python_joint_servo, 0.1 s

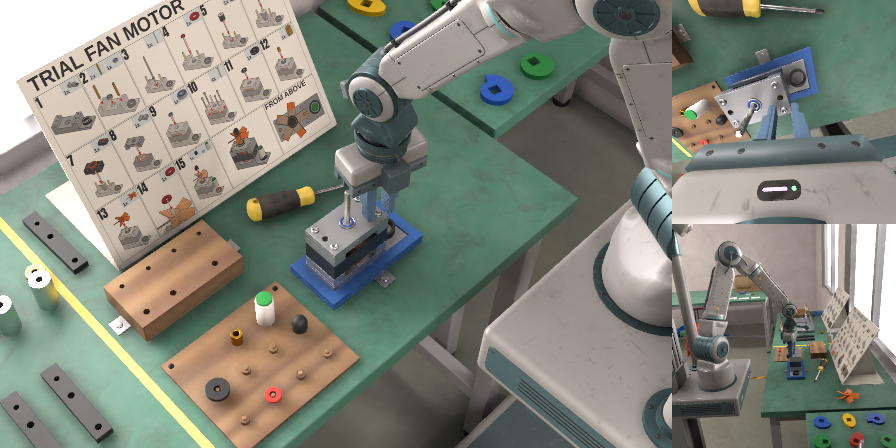R joints -63 20 -38 129 21 37 24, 383 190 112, 0 0 -100, -23 -97 0, 20. Torso joints 496. Base. Camera -168 802 1117, 45 -43 -78, -69 -72 0
arm.servo_j([-1.108, 0.347, -0.661, 2.245, 0.360, 0.651, 0.422])
arm.gripper.move(0.020)
torso.move(0.496)
base.move(0.000, 0.000, 0.000)

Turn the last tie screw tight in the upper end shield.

arm.servo_j([-1.000, 0.324, -0.535, 2.244, 0.282, 0.638, 0.026])
